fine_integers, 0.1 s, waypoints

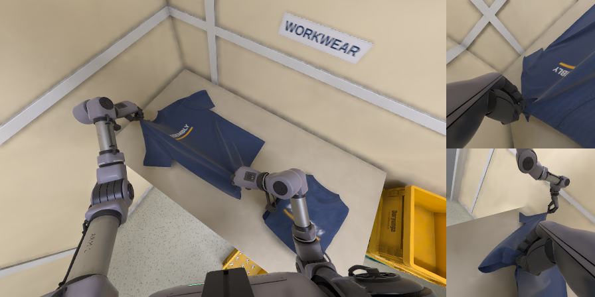R 297 -82 151, 5 11 -99, 42 90 12, 0, tips 13 46 121, 21 56 126, 5 58 126, -11 49 122, -29 50 109. L 669 373 153, 8 7 -99, -77 64 -2, 0, tips 15 -52 119, 21 -57 124, 5 -56 124, -11 -54 121, -30 -54 109. Base. Camera 216 -6 800, 36 -4 -93, -11 -99 0
29710,-8222,15051,6688,30371,1806,0,1263,4556,12147,2116,5555,12575,500,5757,12609,-1091,4885,12172,-2859,4955,10929,66905,37289,15261,-12978,27512,419,0,1477,-5221,11943,2134,-5704,12429,500,-5560,12383,-1139,-5404,12116,-2958,-5430,10949,0,0,0

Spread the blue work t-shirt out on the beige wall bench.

29816,-9150,15576,6698,30406,1621,0,2075,8028,9939,1917,2959,11264,500,4230,11850,-1094,4814,12144,-2878,4946,10929,67072,36403,15807,-12997,27592,371,0,2128,-7906,10116,1941,-3815,11534,500,-4613,11930,-1163,-5394,12117,-3016,-5508,10951,-32,53,-9
